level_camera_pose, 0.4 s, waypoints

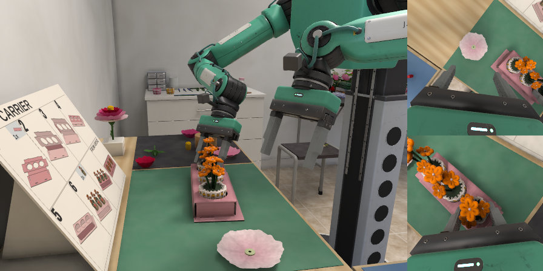R 12 288 788, -30 84 -45, -82 1 57, 56. L 150 186 542, -33 91 -25, -60 0 80, 86. Base. Camera 346, 0 27 96, 100 0 0
R503572447470584455418501557056 L538546385467591475440500580086 B500500500

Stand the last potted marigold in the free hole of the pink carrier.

R502572447470585456418500557086 L537547386467591475441500581086
